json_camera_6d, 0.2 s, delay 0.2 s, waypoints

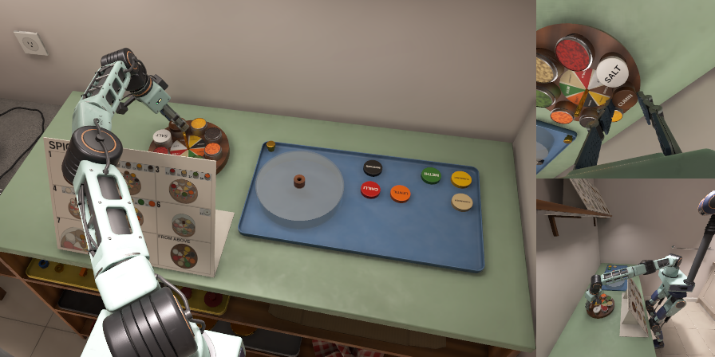R -270 -170 1383, 31 37 88, -70 -54 47, 50. Base. Camera 1043, -6 -61 -79
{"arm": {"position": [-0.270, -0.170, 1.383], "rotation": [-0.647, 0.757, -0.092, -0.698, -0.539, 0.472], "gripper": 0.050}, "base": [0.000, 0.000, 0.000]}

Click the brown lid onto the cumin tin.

{"arm": {"position": [-0.267, -0.164, 1.394], "rotation": [-0.646, 0.755, -0.109, -0.703, -0.533, 0.471], "gripper": 0.041}, "base": [0.000, 0.000, 0.000]}
